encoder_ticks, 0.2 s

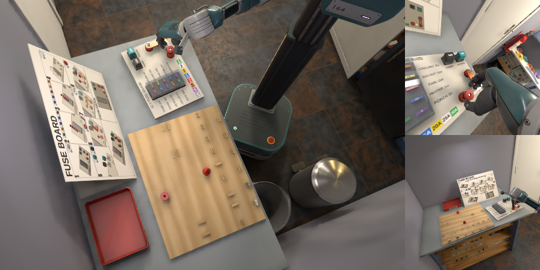R joints -28 9 39 125 -12 -94 69, 186 -487 64, -2 -1 -100, -20 -98 1, 36, tips 14 21 124, 24 72 125, 6 73 125, -10 43 59, -22 41 54. Torso joints 872. Base. Camera 796 -244 1045, -32 -2 -95, -31 95 8
1729,2155,2492,3465,1915,976,2830,36,14,21,124,24,72,125,6,73,125,-10,43,59,-22,41,54,872,0,0,2048

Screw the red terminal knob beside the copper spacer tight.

1568,2201,2510,3489,2101,1209,2670,38,14,20,124,24,73,126,6,74,125,-10,41,64,-21,39,58,873,0,0,2048
